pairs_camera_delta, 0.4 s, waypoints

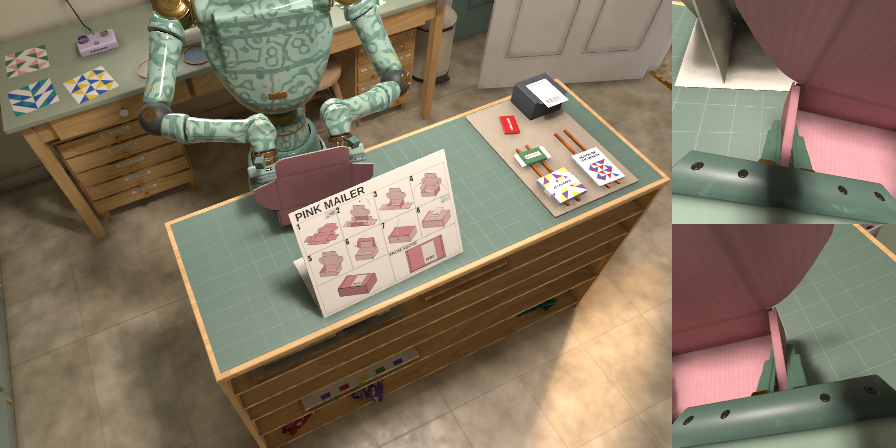R -163 -50 1464, 20 95 22, -97 23 -11, 9. L 41 -98 1489, 20 96 22, -97 23 -12, 9. Base. Camera 1220, -4 -59 -81

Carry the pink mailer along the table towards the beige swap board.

R: position x=+0 y=-1 z=+0 rotation rx=-0.2 ry=-0.5 rz=+0.0 grip=-9 | L: position x=+0 y=-1 z=+0 rotation rx=+0.0 ry=+0.5 rz=+0.3 grip=-9 | base forward=-24 left=+51 turn_left=-2.8
